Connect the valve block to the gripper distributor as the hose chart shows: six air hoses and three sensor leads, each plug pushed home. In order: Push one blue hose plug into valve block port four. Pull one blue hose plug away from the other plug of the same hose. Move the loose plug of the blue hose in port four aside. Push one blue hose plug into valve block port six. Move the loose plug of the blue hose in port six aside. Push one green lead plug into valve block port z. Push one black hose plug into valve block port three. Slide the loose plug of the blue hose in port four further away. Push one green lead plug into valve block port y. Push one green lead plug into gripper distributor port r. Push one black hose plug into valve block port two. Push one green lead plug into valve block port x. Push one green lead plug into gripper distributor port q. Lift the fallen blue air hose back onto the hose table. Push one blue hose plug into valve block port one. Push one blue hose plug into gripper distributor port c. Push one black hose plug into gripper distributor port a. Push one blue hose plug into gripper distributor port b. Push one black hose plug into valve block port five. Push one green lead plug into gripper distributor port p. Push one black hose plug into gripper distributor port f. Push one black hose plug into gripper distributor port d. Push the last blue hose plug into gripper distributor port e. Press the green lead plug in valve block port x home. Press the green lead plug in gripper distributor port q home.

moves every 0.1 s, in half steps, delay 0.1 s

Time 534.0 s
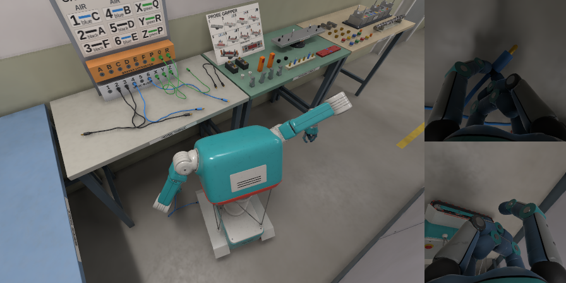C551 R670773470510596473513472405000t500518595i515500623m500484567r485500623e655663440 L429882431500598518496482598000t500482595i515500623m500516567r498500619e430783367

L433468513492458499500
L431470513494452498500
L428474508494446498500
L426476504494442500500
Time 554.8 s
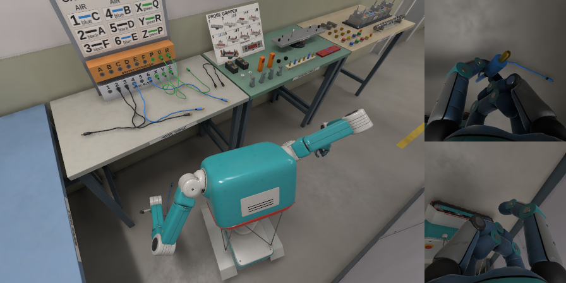C551 R680773440510596473513472405000t500518595i515500623m500484567r485500623e665663410 L410842374480598509410478538000t500482595i516500624m500516567r503500614e444765307

L558466467500510498500
L548474474500508498500
L533480483500506500500
L515488491
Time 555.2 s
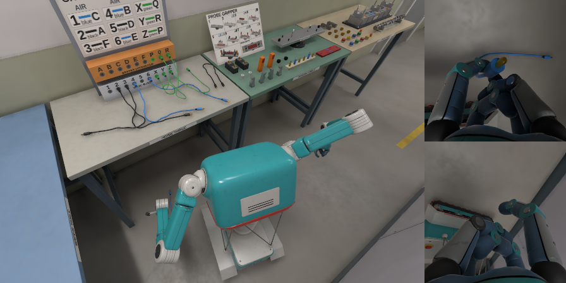C551 R680773440510596473513472405000t500518595i515500623m500484567r485500623e665663410 L422835368481598510413479545000t500482595i516500624m500516567r503500614e451757297

hold
L500498500500500498500
hold
hold
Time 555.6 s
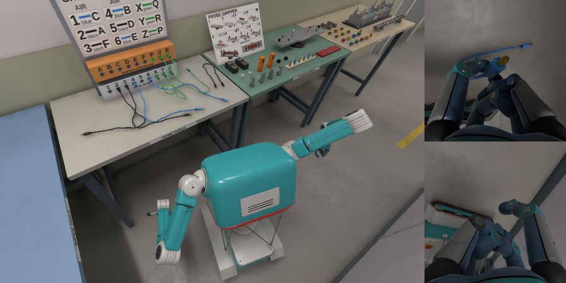C551 R680773440510596473513472405000t500518595i515500623m500484566r485500623e665663410 L423835367482598510413479545000t500482595i516500624m500516567r503500614e451757297

hold
hold
L500498498
hold
hold
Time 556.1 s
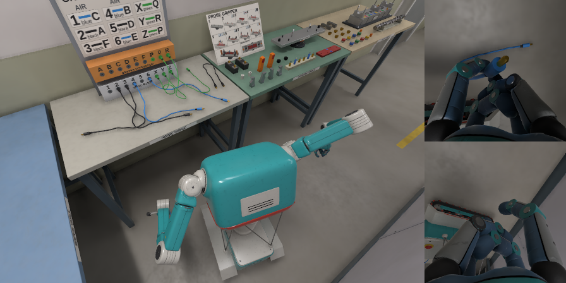C551 R680773440510596473513472405000t500518595i515500623m500484567r485500623e665663410 L423835367482598510413479545000t500482595i516500624m500516567r503500614e451757297

hold
R500496500 L500496500
R500492500e498490504 L500490500e506498500
R500484500e499482508 L500484502e510496499
R500478500e499474508 L500478502e512492499
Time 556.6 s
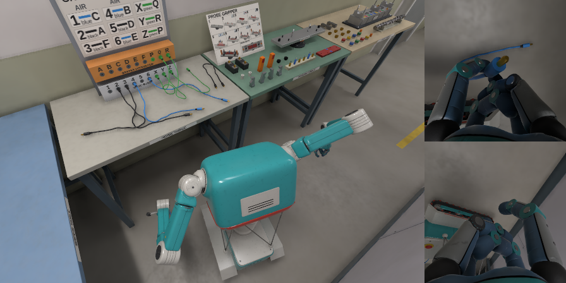C551 R680772440510596473513472405000t500518595i515500623m500484566r485500623e664661411 L422833367482598510413479545000t500482595i516500624m500516567r503500614e452756297

R500472500502500500500e500470504 L500474502e510488499
R500466500e502466500 L500466502e510482497
R500460500e506464500 L500460500502500502500e510476497
R502456500e506460498 L500454500e508472495
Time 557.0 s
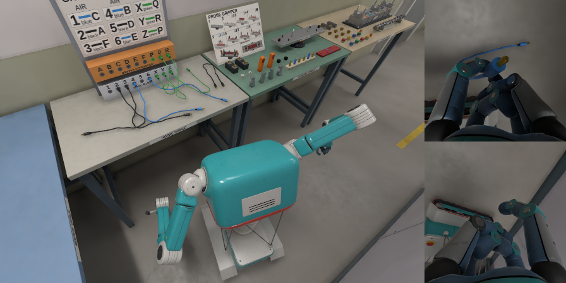C551 R680766440510596474512473405000t500518595i515500623m500484567r485500623e664656411 L422828368482598510413479545000t500482595i516500624m500516567r503500614e454754297

R502450498e504456494 L500450500e506470496
R500446500e503456492 L500448500e504470498
R500450500e505458492 L500450500e504470498
R500458500e508462495 L500456502e502472500
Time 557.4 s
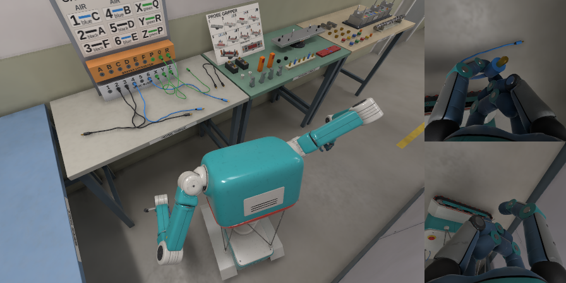C551 R680754440510596474512473405000t500518595i515500623m500484567r485500623e665644409 L422816368481598511413478545000t500482595i516500624m500516567r503500614e455746295

R500460498e510464495 L500460500e502472500
R500456500e508462493 L500456500e502470498
R500458500e508464493 L500456500e502470498
R500462500e510466495 L500460500e502470500
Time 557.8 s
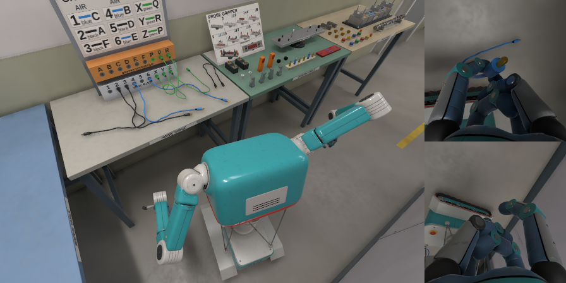C551 R680746440510596474512473405000t500518595i515500623m500484567r485500623e667638408 L422808368481598511413478544000t500482595i516500624m500516567r503500614e456741295

R502458500e510464493 L500460500e502468500
R502454500e507462491 L500456500e502466498
R500458498e508464493 L500458498e502468498
R500460498e508466495 L500460498e502468498
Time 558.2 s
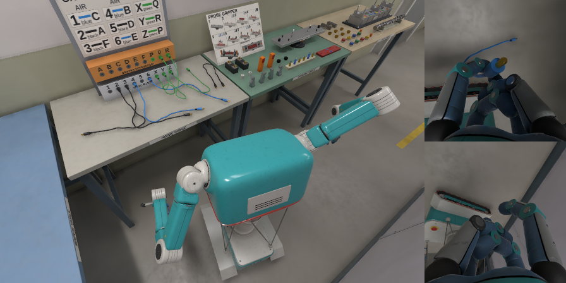C551 R680736440510596474512473404000t500518595i515500623m500484567r485500623e669628406 L422798368481598511413478544000t500482595i516500624m500516567r503500614e456732295

R500460500e510466495 L500460500e500468500
R500456500e508464493 L500454500e500466500
R500456500e508464493 L502454500e500466498
R500458500e508466495 L502458500e500466500
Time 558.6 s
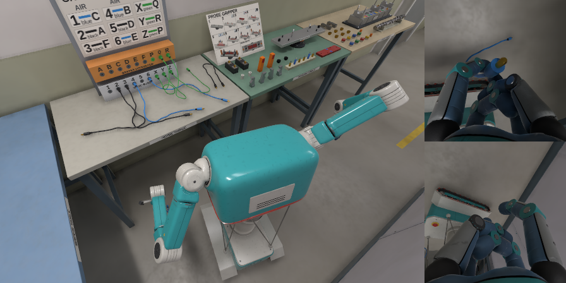C551 R680729440510596474512473405000t500518595i515500623m500484566r485500623e670622405 L422791368481598511413478544000t500482595i516500624m500516567r503500614e456727295

R500460500e508466495 L500460500e500466500
R500458500e508466495 L500460498500502498500e500466500
R500458498e508466495 L500460498e502466500
R500460498e508466495 L500458500e502466500
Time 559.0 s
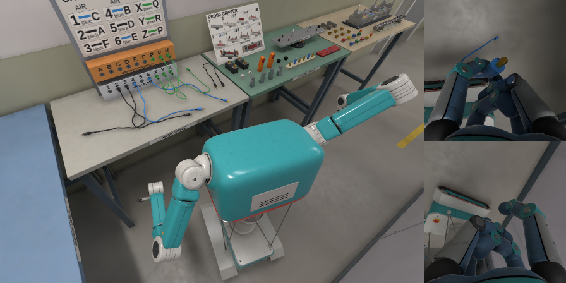C551 R680720440510596474512473404000t500518595i515500623m500484567r485500623e672614404 L422782368481598511413478545000t500482595i516500624m500516567r503500614e456719294

R500460500e508466497 L500458500e500466500
R500456500e506464496 L500456500e500464500
R502456500e506464496 L500458500e500464500
R500460500e508466497 L502460500e500464500
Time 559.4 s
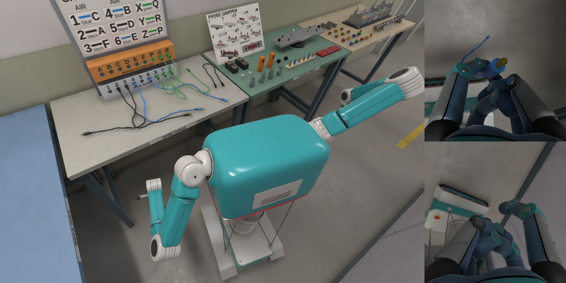C551 R680711440510596474512473405000t500518595i515500623m500484567r485500623e673606403 L422773368482598511413479545000t500482595i516500624m500516567r503500614e456711294

R500458500e508466497 L500458498e500462500
R500456498e506462498 L500454498e500462500
R500456498e506462498 L500454500e498462500
R500456500e506464498 L500456500e498462500
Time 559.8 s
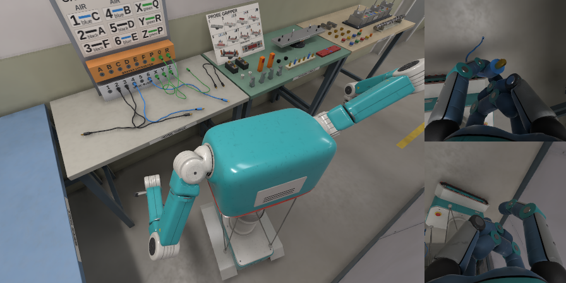C551 R680701440510596474512473404000t500518595i515500623m500484567r485500623e675596402 L422763367482598511413479545000t500482595i516500624m500516567r503500614e456701294

R500458500e506464498 L500458500498500500500e498462500
R500456500498500500500e506464500 L502456498e498462500
R500458500e504464500 L500458500e500462500
R500458500e504464498 L500458500e500462500
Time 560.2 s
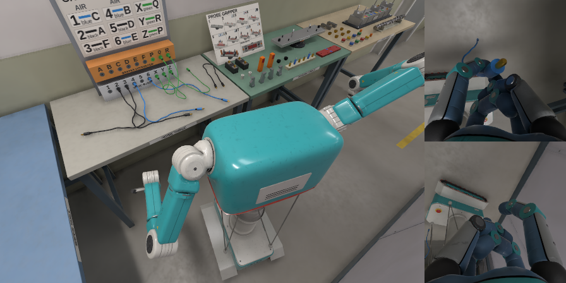C551 R680693440510596474512473405000t500518595i515500623m500484567r485500623e676590401 L422755367481598510413479545000t500482595i516500624m500516567r503500614e456695294

R502458500e504464498 L500458500e500462500
R502458500e504462498 L502458500e500460498
R500458500e504462498 L502458500e500460498
R498456500e502460498 L500456498e498460498
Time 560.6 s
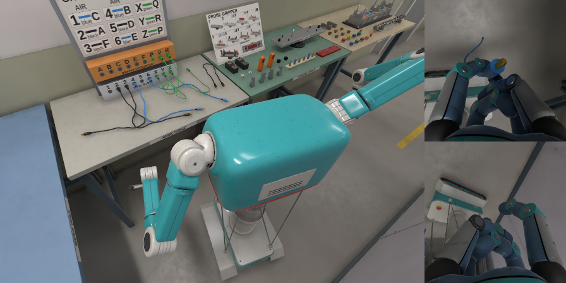C551 R680683440510596473512472405000t500518595i515500623m500484566r485500623e677580401 L423745367481598510413479545000t500482595i516500624m500516567r503500614e456684294

R500458498e502462500 L500458498e498462498
R500464498e504466502 L500464500e500462500
R500472500e506470506 L500470500e502464502
R500478502e504476506 L500476500e500472502
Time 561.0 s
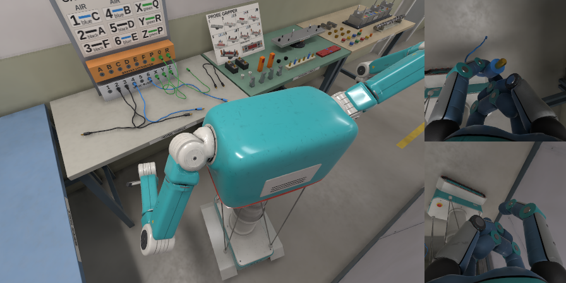C551 R680676440510596473512472405000t500518595i515500623m500484567r485500623e677574401 L422738367481598510413479545000t500482595i516500624m500516567r503500614e456677294

R500484500e500484504 L500484500e498484500
R500490500e498492502 L500490500e498492500
hold
hold
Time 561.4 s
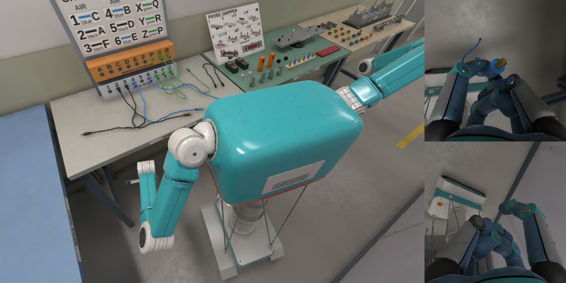C551 R680673440510596473512472405000t500518595i515500623m500484567r485500623e678570402 L422735367481598510413479545000t500482595i516500624m500516567r503500614e456673294

hold
R500494498
R500486498e494484504 L500486498e494486498
R500472500e491466509 L500470500e490470497
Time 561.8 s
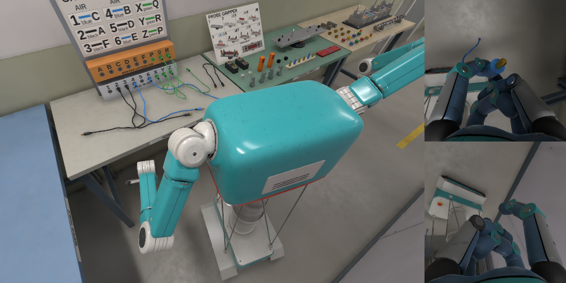C551 R680673440510596473512472405000t500518595i515500623m500484567r485500623e678570402 L422735367481598510413479545000t500482595i516500624m500516567r503500614e456673294

R500462502500498500500e493458509 L500462500e490460499
R500464500e495462508 L500466500e492462499
R500478500e495474508 L500478498e494472498
Re496490506 Le494488500
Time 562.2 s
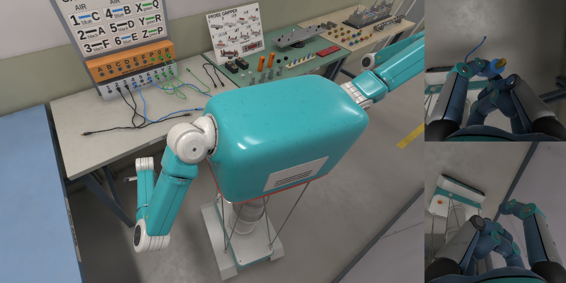C551 R680665440510596473513472405000t500518595i515500623m500484567r485500623e676560404 L422728367481598510413479545000t500482595i516500624m500516567r503500614e453664293

hold
hold
hold
hold
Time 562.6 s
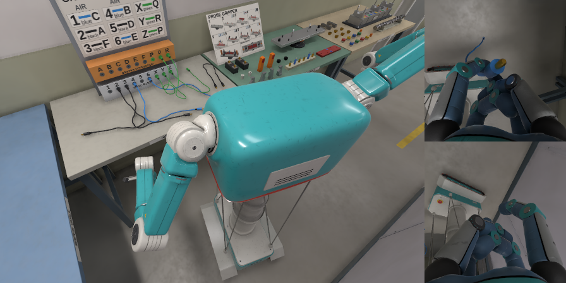C551 R680665440510596473513472405000t500518595i515500623m500484566r485500623e675560404 L422727367482598510413479545000t500482595i516500624m500516567r503500614e453664293

hold
hold
hold
hold
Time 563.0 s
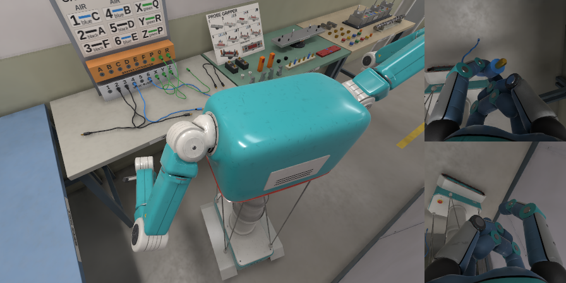C551 R680665440510596473513472405000t500518595i515500623m500484567r485500623e675560404 L422727367481598510413479545000t500482595i516500624m500516567r503500614e453664293

hold
hold
hold
hold
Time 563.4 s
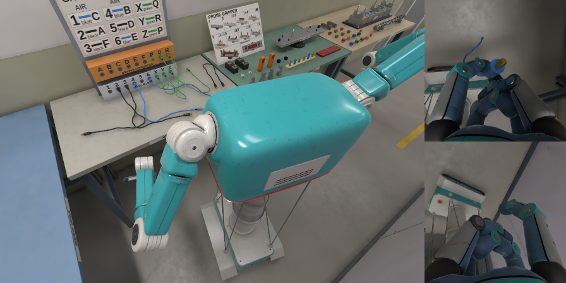C551 R680665440510596473513472405000t500518595i515500623m500484567r485500623e675560404 L422727367481598510413479545000t500482595i516500624m500516567r503500614e453664293

hold
hold
hold
hold
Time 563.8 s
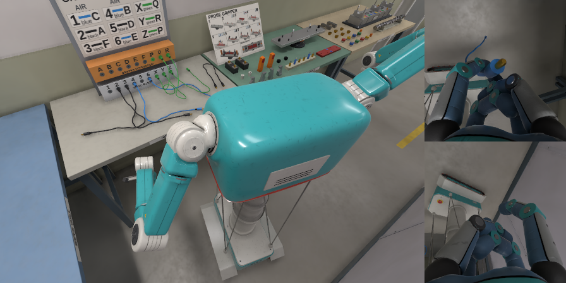C551 R680665440510596473513472405000t500518595i515500623m500484567r485500623e675560404 L422727367481598510413479545000t500482595i516500624m500516567r503500614e453664293

hold
hold
hold
hold
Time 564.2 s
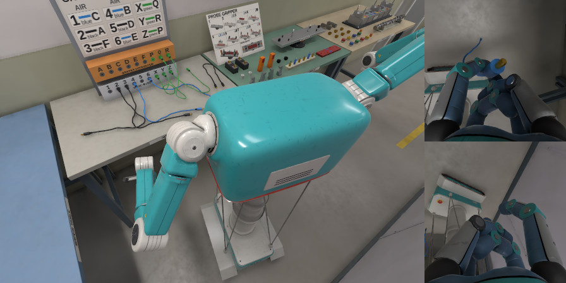C551 R680665440510596473513472405000t500518595i515500623m500484567r485500623e675560404 L422727367481598510413479545000t500482595i516500624m500516567r503500614e453664293

hold
hold
hold
hold
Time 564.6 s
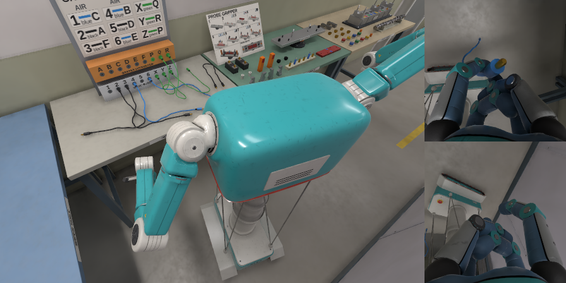C551 R680665440510596473513472405000t500518595i515500623m500484566r485500623e675560404 L422727367481598510413479545000t500482595i516500624m500516567r503500614e453664293

hold
hold
hold
hold
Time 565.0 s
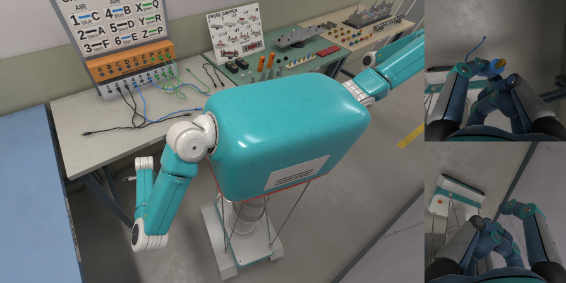C551 R680665440510596473513472405000t500518595i515500623m500484567r485500623e675560404 L422727367481598510413479545000t500482595i516500624m500516567r503500614e453664293

L494480498500502500500
L484460495500504500500
L473440492498506498500
L465426491498508498500
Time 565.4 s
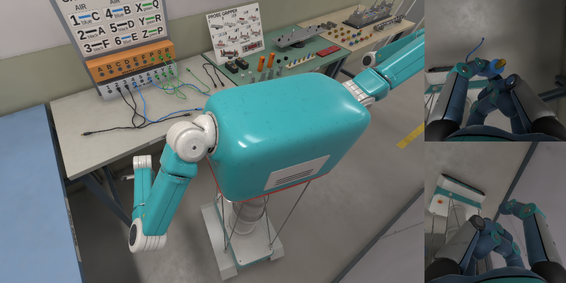C551 R680665440510596473513472405000t500518595i515500623m500484567r485500623e675560404 L420722366482598510414479547000t500482595i516500624m500516567r503500614e449661292

L461418491500510498500
L459414491500510498500
L459412491498510498500
L461414491498510498500
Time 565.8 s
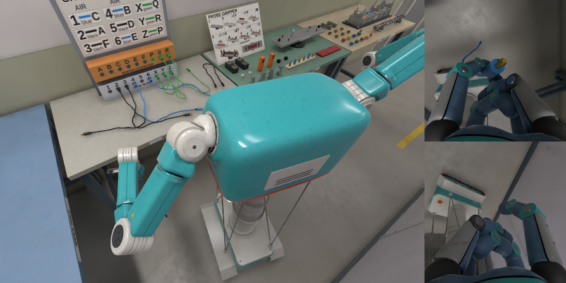C551 R680665440510596473513472405000t500518595i515500623m500484567r485500623e675560404 L412704364484598510418481553000t500482595i516500624m500516567r503500614e440651289

L461414493500510500500
L463412493502510500500
L465412495502510502500
L466412497502510504500
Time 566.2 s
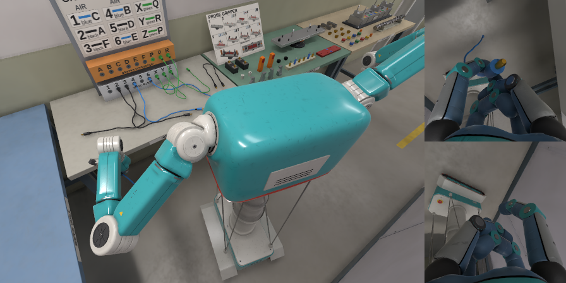C551 R680665440510596473513472405000t500518595i515500623m500484567r485500623e675560404 L404685363485598512422481560000t500482595i516500624m500516567r503500614e433642288

L468412498504512506500
L470410500507512508500e484476501
L472410500509510509500
L472410502509510509500
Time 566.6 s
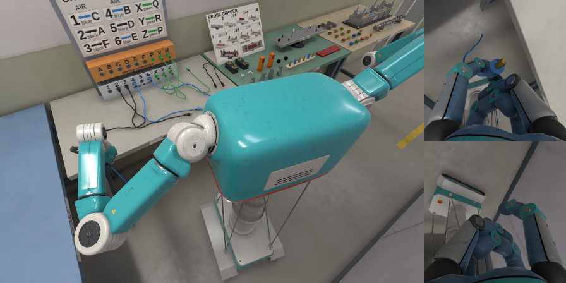C551 R680665440510596473513472405000t500518595i515500623m500484566r485500623e675560404 L397666363481597517429474565000t500482595i516500624m500516567r503500614e429636288

L474410500509512509500e484460495
L478408500511510511500e487450489
L486408499513510511500
L490406499513508511500
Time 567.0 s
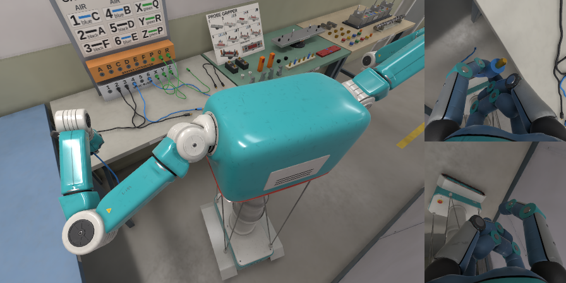C551 R680665440510596473513472405000t500518595i515500623m500484567r485500623e675560404 L393649363476594525436465568000t500482595i516500624m500516567r503500614e427629287

L492406499513508513500e494474494
L496406498515508513500e495464492
L500406496515508513500e496472494
L502406498517506513500e492486503
